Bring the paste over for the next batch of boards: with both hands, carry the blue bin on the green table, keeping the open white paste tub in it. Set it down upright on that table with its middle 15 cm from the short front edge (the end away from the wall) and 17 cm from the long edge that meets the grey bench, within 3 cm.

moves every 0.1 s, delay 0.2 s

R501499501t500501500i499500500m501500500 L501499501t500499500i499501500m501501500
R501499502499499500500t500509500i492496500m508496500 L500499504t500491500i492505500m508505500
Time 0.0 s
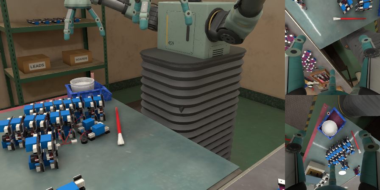C521 R441534496500600500562500422142t500418647i571541647m429541647e430493563 L507515414500600500438500578142t500582647i571459647m429459647e574479411

R502498504499498501500t500512500i490494500m510494500 L498498508500501501500t500488500i490506500m510506500
R503497507497496502500t500511500i491494500m509494500 L495498516500502503500t500489500i490505500m510505500
R505495511495494504500t500508499i491495499m509495499 L492498525500502505500t500492500i490505500m509505500
R506492516493491505500t500506500i491495500m509495500 L488497536501503507500t500494500i490505500m510506500
R508490521492489506500t500505500i491495500m509495500 L483496547501504509500t500495500i491506500m510506500
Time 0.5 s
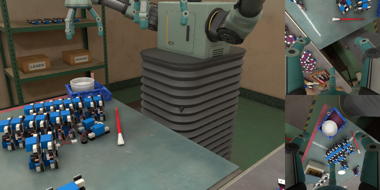C521 R441533497499600498565499424122t500431647i560534647m440534647e430493566 L506515417498600500439499579122t500569647i560465647m440465647e573480410

R509489524491487507500t500506500i490494500m510494500 L480496554501505511500t500495500i491506500m509506500
R509488525490486507500t500507500i490494500m510494500 L479496557501505511500t500493500i490506500m510506500
R509487525490486507500t500508500i490494500m510494500 L479496557502505511500t500492500i490506500m510506500
R510487525490486507500t500508500i490494500m510494500 L479497557502505511500t500491500i490506500m510505500
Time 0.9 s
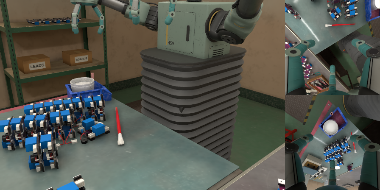C521 R444530505491599485576497435096t500440647i547527647m453527647e430494577 L498514436485599501444491582097t500561647i547473647m453473647e567482410

R510487524490487507500t500508500i490494500m510494500 L479498557502506511500t500492500i490506500m510506500
R510487524490486507500t500508500i490494500m510494500 L480498557502506511500t500492500i490505500m510505500
R509488523490486507500t500508500i495497500m505497500 L480499557502506511500t500492500i495502500m505503500
R509489523490485507500t500511500i496498500m504498500 L480499556502505512500t500489500i496502500m504502500
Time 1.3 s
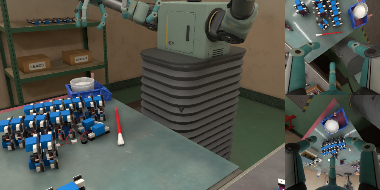C521 R447525513486595471586497450071t500450647i535520647m465520647e430496590 L490513456473596504451482586071t500550647i535480647m465480647e556483413

R509490522490485507500t500512500 L480501555502506512500t500488500e462507514
R509491522489485508500t500509498i487492496m514492496 L480502553502506512500t500491498i487508496m513508496
R508493519489485508500t500503500i499500500m501500500 L481504550502506513500t500497500i499501500m501500500
R507496517489484508500t500501500i502501500m498501500 L483506546502506513500t500499500m498499500
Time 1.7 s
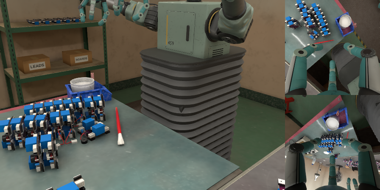C521 R449522520485590458594499465058t500462647i531518647m469518647e432501603 L482513474461592507459476588058t500538647i531482647m469482647e543484418

R507500514489484508500 L485508541502506513500
R506503512489484508500 L487510535502506512500
R505506509489485507500 L490512528502506512500
R503508506490487507500 L492513521501505511500
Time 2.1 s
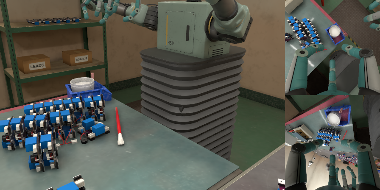C521 R451521526486581443598505483055t500464646i530518646m470518646e436509617 L475516490448585512470469590055t500536647i530483647m470482646e533487423

R502510503492489506500 L495512514501505509500
R502509501494491505500 L497511508501504507500
R501508499495493503500 L499509504501503505500
R501505499497495502500 L500506502501502504500
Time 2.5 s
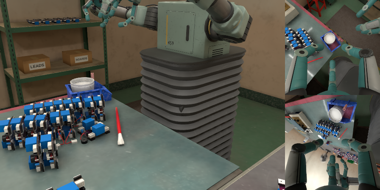C521 R452525527490572431599513499055t500464646i531518646m469518646e441516627 L471521498439577517481464591055t500536647i530482647m469482646e529492423

R501503499498497501500 L501503501
L501501500500500502500
R502500500
hold
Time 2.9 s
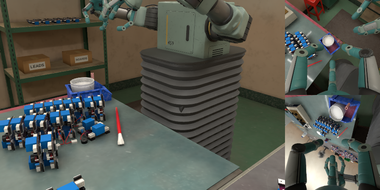C521 R452527527492570429599515503055t500464646i531518646m469518646e443518629 L471523498436574519484463591055t500536647i530482647m469482646e529494422

L502499500
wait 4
R502498500 L503498500
R503497500 L503497500
hold
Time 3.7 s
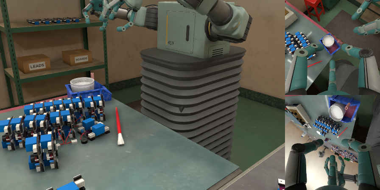C521 R452527527492570429599515503055t500464646i531518646m469518646e443518630 L471523498436574519484463591055t500536647i530482647m469482646e529494422

hold
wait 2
R502502499e500503500 L502502500e498507500
R502507499e500508500 L502507500e498512500
R502513500e500515500 L502514500e499517500
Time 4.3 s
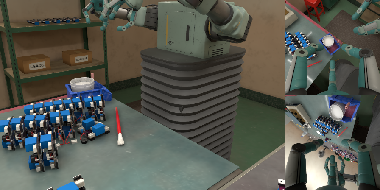C521 R452526527492570429599515503055t500464646i531518646m469518646e443518629 L471522498436574519484463591055t500536647i530482647m469482646e529494422

R501518500e500521500 L501519499e500522500
R501524500e500526500 L501524499e500527499
R501529500e501529501 L502529500e499531499
R502531500e501530501 L502531500e499531499
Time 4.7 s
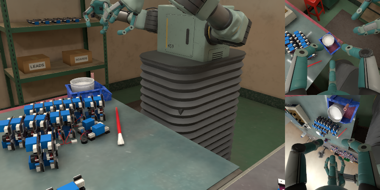C521 R452532527492570429599514503055t500464646i531518646m469518646e443524630 L471528498436574519484463591055t500536647i530482647m469482646e529501422

R502530500e501530501 L502530500e499530499
R502527500e500528500 L501527500e499529499
R501523500e499526499 L501524500e499527500
R501523500e500525500 L502524500e499526500
